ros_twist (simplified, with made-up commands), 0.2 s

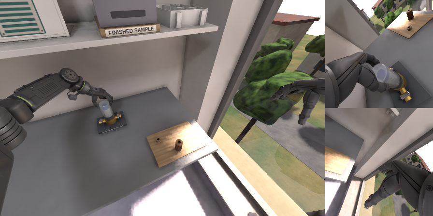R 372 -381 1163, 0 0 -100, 100 0 0, 81, tips 13 -10 103, 18 89 104, 3 90 105, -11 90 102, -24 88 86. L 643 272 965, 0 0 -100, -36 93 0, 49, tips 13 -8 105, 20 -70 105, 5 -69 105, -8 -34 49, -19 -34 44. Base. Camera 136 -6 1412, 72 -4 -69, -6 -100 0

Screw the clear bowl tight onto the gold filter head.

right_twist: {linear: {x: 0.000, y: 0.000, z: 0.000}, angular: {x: 0.00, y: 0.00, z: 0.00}}
right_gripper: {position: 0.081}
right_thumb: {thumb_x: 0.000, thumb_y: 0.000, thumb_z: 0.000}
right_index: {index_x: 0.000, index_y: 0.000, index_z: 0.000}
right_middle: {middle_x: 0.000, middle_y: 0.000, middle_z: 0.000}
right_ring: {ring_x: 0.000, ring_y: 0.000, ring_z: 0.000}
right_little: {little_x: 0.000, little_y: 0.000, little_z: 0.000}
left_twist: {linear: {x: 0.001, y: 0.003, z: 0.001}, angular: {x: 0.01, y: -0.01, z: 0.70}}
left_gripper: {position: 0.053}
left_thumb: {thumb_x: 0.003, thumb_y: 0.007, thumb_z: 0.000}
left_index: {index_x: 0.001, index_y: -0.011, index_z: 0.000}
left_middle: {middle_x: 0.000, middle_y: -0.013, middle_z: 0.000}
left_ring: {ring_x: 0.000, ring_y: 0.000, ring_z: 0.000}
left_little: {little_x: 0.000, little_y: 0.000, little_z: 0.000}
cmd_vel: {linear: {x: 0.000, y: 0.000}, angular: {z: 0.00}}
